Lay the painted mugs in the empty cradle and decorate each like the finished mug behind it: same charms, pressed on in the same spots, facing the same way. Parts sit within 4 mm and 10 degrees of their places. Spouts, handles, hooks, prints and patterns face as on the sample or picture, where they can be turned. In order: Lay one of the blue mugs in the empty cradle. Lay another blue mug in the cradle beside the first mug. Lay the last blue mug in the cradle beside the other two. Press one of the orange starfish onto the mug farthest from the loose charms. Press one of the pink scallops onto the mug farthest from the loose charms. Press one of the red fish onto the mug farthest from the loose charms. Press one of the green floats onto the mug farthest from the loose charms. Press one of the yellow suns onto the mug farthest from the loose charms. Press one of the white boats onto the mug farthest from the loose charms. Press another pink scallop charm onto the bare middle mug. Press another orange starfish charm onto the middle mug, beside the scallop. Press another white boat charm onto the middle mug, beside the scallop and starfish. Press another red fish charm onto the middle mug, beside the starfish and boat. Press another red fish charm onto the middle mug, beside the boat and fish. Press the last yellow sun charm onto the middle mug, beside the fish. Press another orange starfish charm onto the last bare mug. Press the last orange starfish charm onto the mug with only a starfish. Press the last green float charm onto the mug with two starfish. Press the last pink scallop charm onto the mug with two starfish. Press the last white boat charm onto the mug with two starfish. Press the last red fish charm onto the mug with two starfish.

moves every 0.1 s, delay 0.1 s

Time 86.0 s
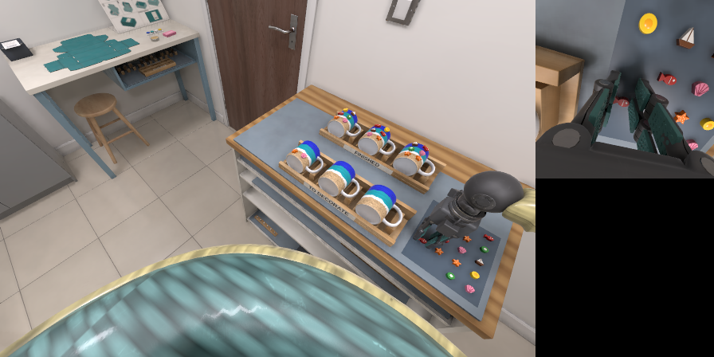C553 R614658313500600500572500430021e678572215

R500498500
R500493500
R498482502
R494469504
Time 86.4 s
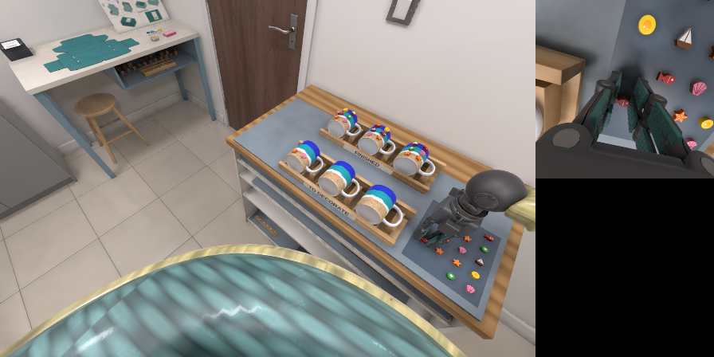C553 R613654314500600500572500430021e678570214

R489459508e498486509
R484453513
R479454519499500499500
R472460525498500498500
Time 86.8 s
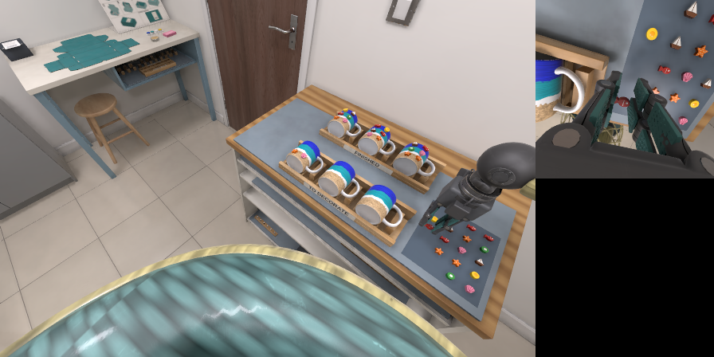C553 R607636319501600500572500430021e677562221

R465472530497500498500
R461483535497500497500e484483562
R459492536496500496500e479488568
R458498537496500496500e475490568
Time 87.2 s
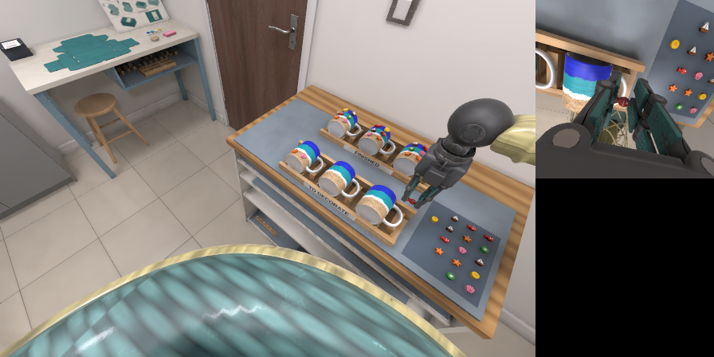C553 R591627333505600495571492430021e670554248

R458500537496500496500e471492566
R458500537497500496500
R458500536497500496500
R458500536497500496500
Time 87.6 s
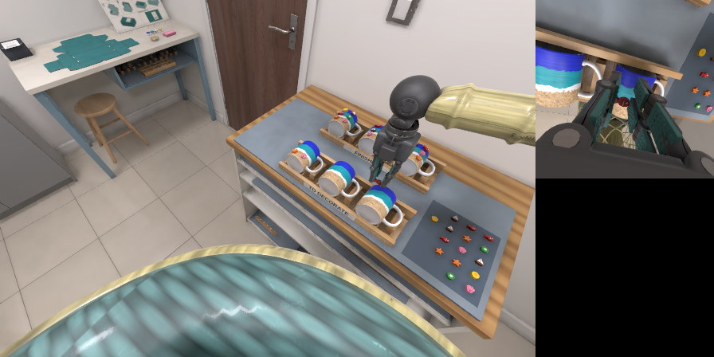C553 R573627349512599488571484431021e656550275

R458500537496500496500
R458500537496500496500e457500552
R458500537497500496500
R458500536497500496500
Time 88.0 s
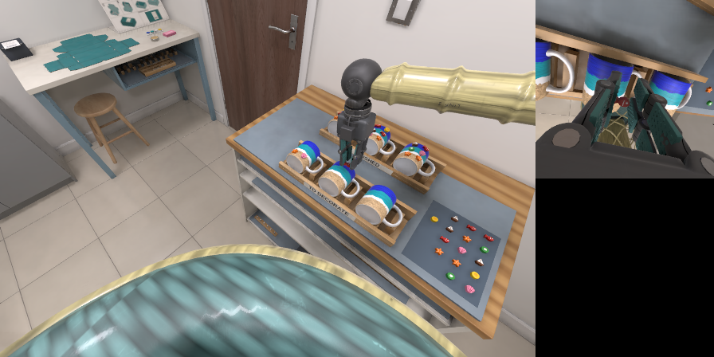C553 R555627364518597482569475432021e637549298

R458499536497500496500
R458500537497500496500
R459500537497500496500
R459500536497500496500
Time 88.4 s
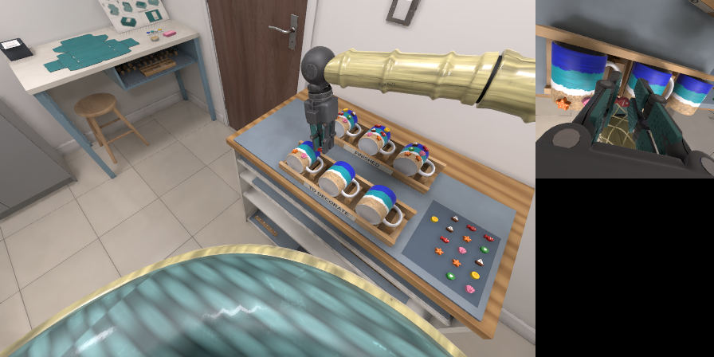C553 R537627380523594476567467434021e614549316

R466504529497500496500
R477512520498500497500
R490515510
R499513502
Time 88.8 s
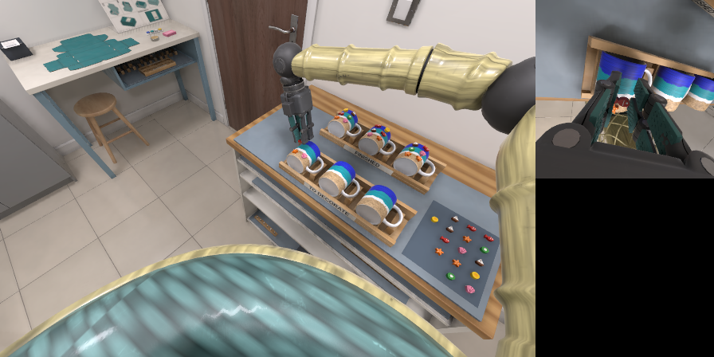C553 R526631389527592472566461435021e598553325

R502508498
hold
hold
hold
hold
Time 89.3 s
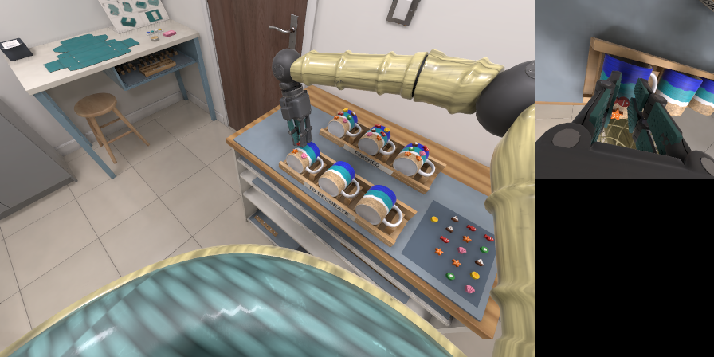C553 R526633389527592473566462435021e599554325

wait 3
R501502500500499500500
R501504500
R501505500499499500500
R500505499499498500500
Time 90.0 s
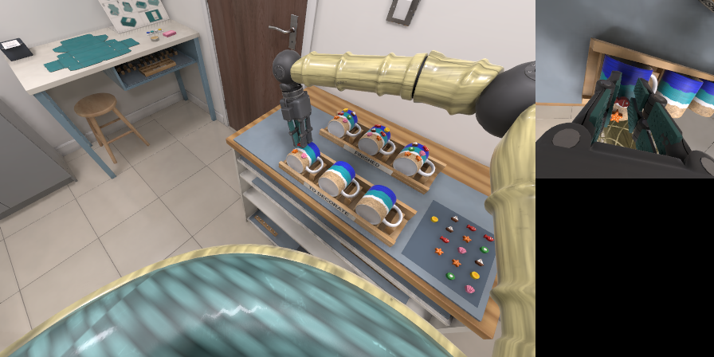C553 R527635389527592473567462436021e599555325

R500504499
R501503499
hold
hold
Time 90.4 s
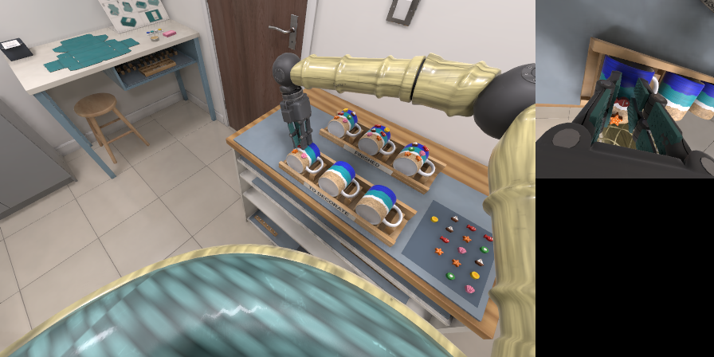C553 R527636389528592473568462437021e599555325

R500501499
hold
hold
R500500500
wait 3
R500500500500500500510
R500500500500500500505
hold
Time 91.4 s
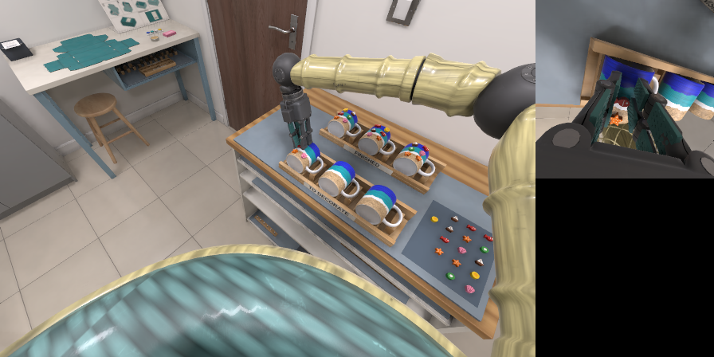C553 R527636389528592473568461437030e599555325

hold
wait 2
R498495501
R497491502
R498492502
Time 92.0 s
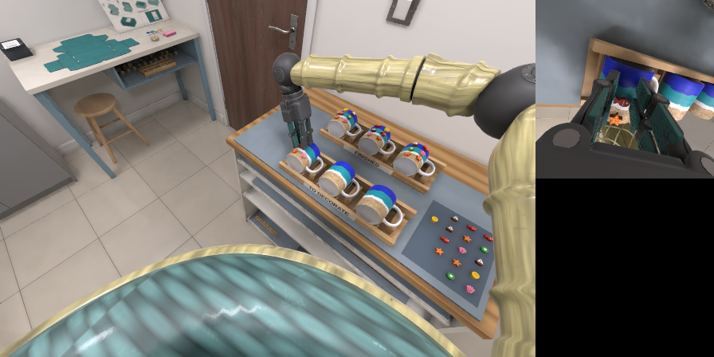C553 R526635389528592473568461437026e598554325

R499496501
hold
hold
R500499499500500500474
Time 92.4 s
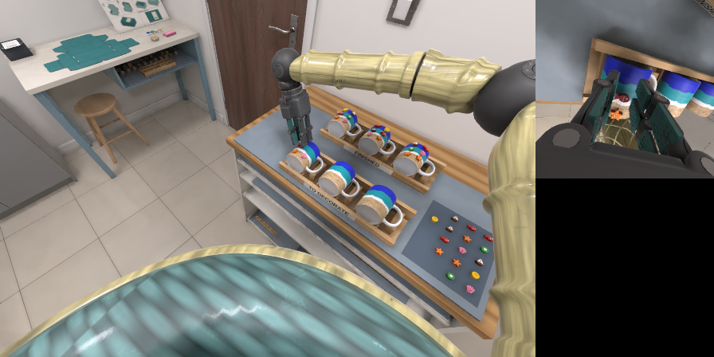C553 R526633390528592473568461437026e598554325

hold
hold
R499500500
hold
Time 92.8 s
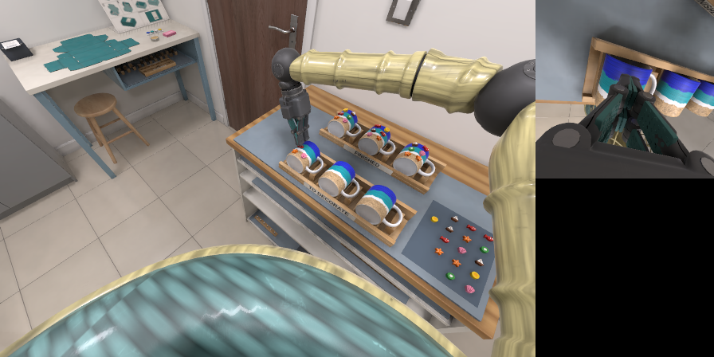C553 R526633389528592473568461437000e598554325

R501503499
R502506498
R502508498
R502506498
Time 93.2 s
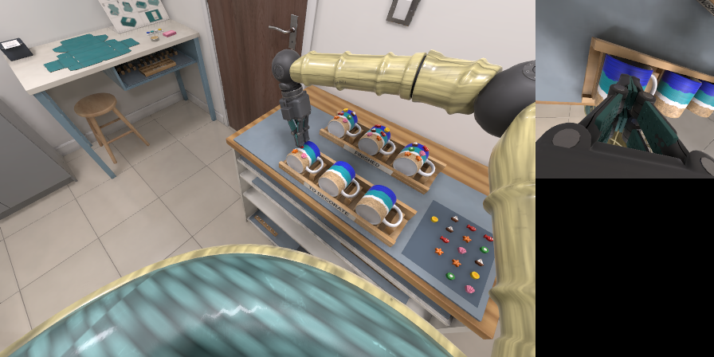C553 R526634389527592473568462437000e598554325

R501506498
hold
R501506498500500500500
hold
R501504499
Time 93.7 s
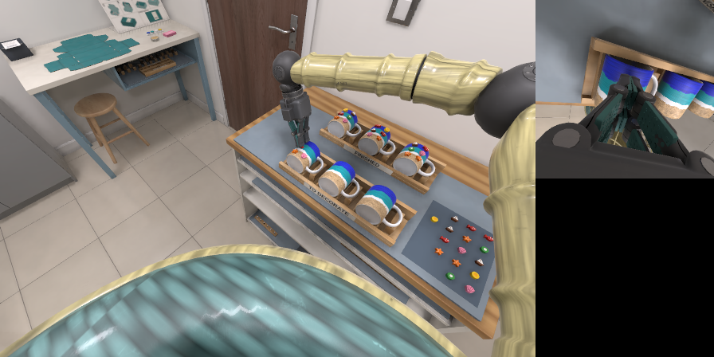C553 R527635389527592473568462437000e599555325

R499498501
R498489502500500500524
R503480496501500501500
R511477487502500502500
R524485474503500503500
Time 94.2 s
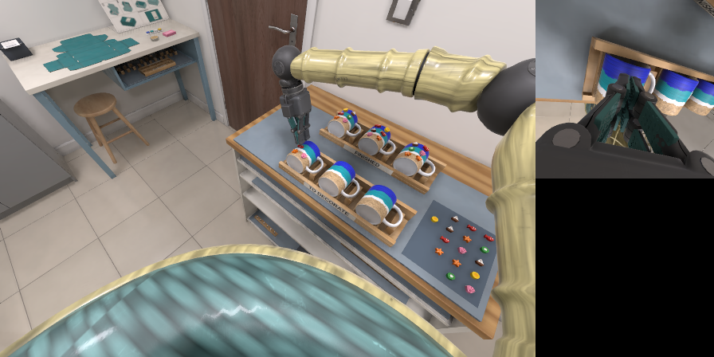C553 R528629388526593474568463437022e603550322

R534495464504501503500
R538500460504501504500
R538500458503501504500
R538500458503500504500
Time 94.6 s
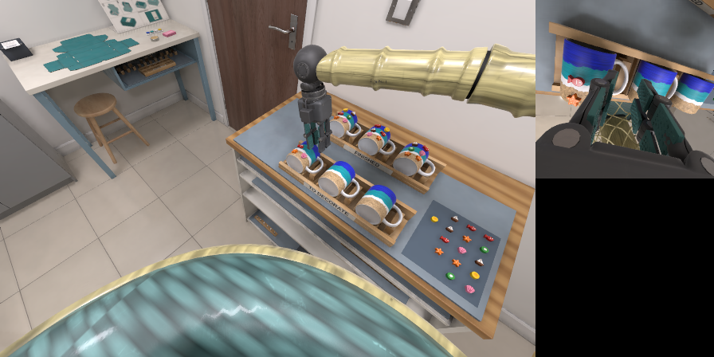C553 R541627373521596480569470434030e624547308

R539501459503500504500e552502456
R539501459503501504500e550504453
R539500459503501504500e546503451
R538500459503500504500e544504448
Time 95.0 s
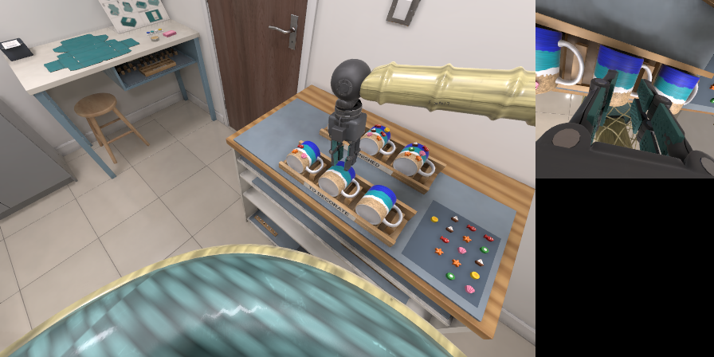C553 R558627355516598485570479432030e645547288

R538500458503500504500
R538500459503501504500
R538500459504501504500
R538500459504500504500e533511435
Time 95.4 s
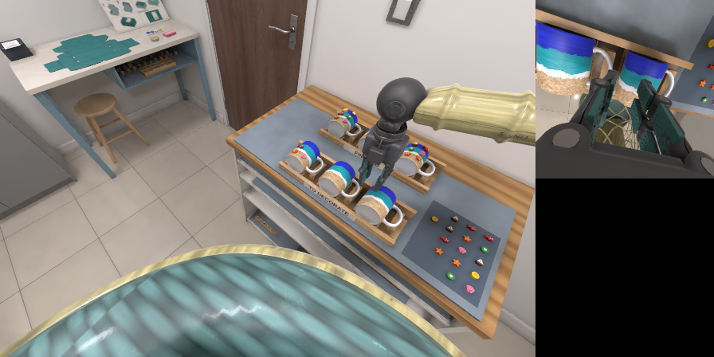C553 R575627338509599491571487431030e663549262

R538500459503500504500e530513432
R539501459503501503500e525512430
R538503460503501503500e521513428
R537508460502500503500e516517430
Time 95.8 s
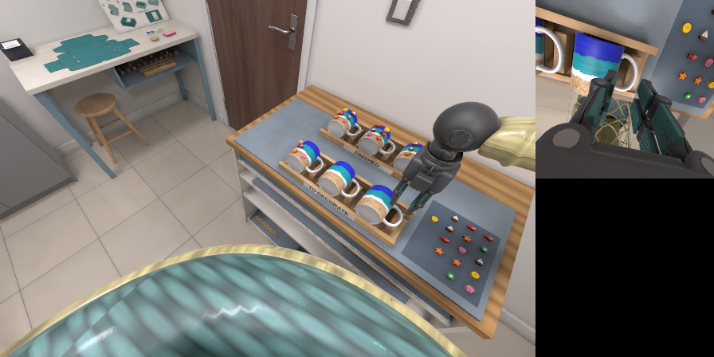C553 R592627320504600497571495430030e674555231

R536514461502500502500e512520431
R535521463501500501500
R533526464500500501500
R531531467
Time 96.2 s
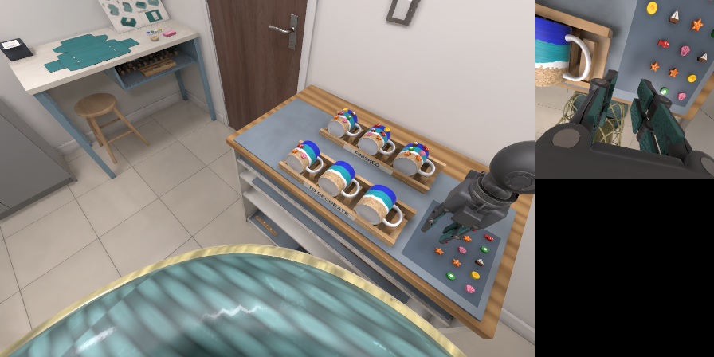C553 R607634304500600500571500430030e678564203

R529533469
R526531472
R521527478
R512522487
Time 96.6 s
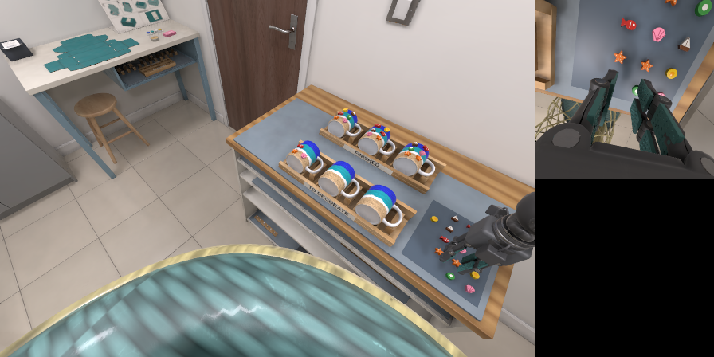C553 R619648291500600500571500430030e676571184

R504515495
R500507500
hold
R500500500
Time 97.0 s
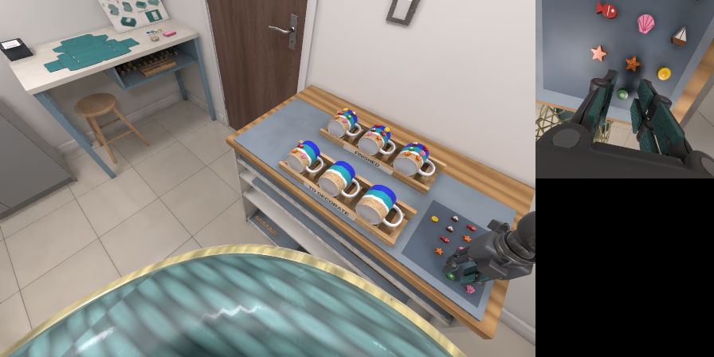C553 R622653288500600500571500430030e676572183

hold
hold
R500504501
R500509501
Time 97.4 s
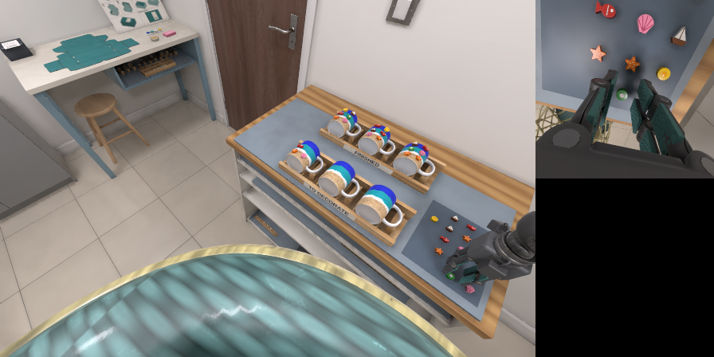C553 R622653288500600500571500430030e676572183

R500512501e501508501
R500511501e501508500
R500507500e500504501
Re500500500
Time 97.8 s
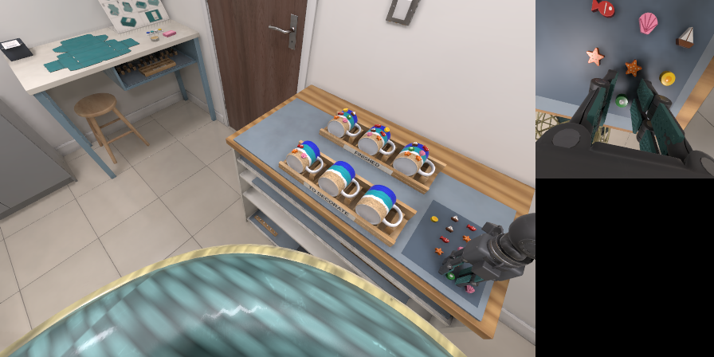C553 R622657289500600499571500430030e676574184

hold
hold
R500503500501500500490
R500503500501500500490
